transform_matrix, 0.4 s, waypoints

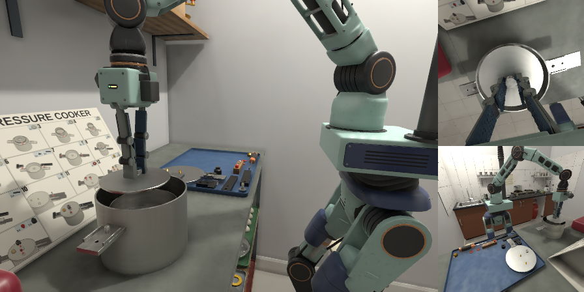R 508 339 977, 0 1 -100, 0 -100 -1, 22. Base. Camera 235 719 1124, 25 -94 -23, -97 -26 2
matrix: 1.000 0.003 0.002 0.508 0.003 -1.000 0.006 0.339 0.002 -0.006 -1.000 0.977; gripper: 0.022
base: 0.000 0.000 0.000

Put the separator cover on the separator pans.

matrix: 1.000 0.002 0.002 0.492 0.002 -1.000 0.005 0.338 0.002 -0.005 -1.000 0.946; gripper: 0.000
